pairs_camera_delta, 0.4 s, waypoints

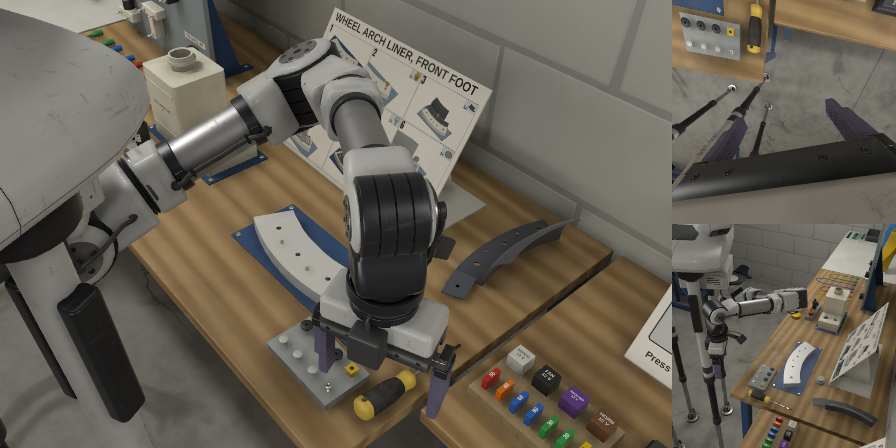R 44 161 682, 0 75 66, 89 30 -35, 110. Base. Camera 814, 0 -75 -66

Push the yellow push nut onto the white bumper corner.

position x=+0 y=+0 z=+0 | base forward=+20 left=-34 turn_left=+0.0
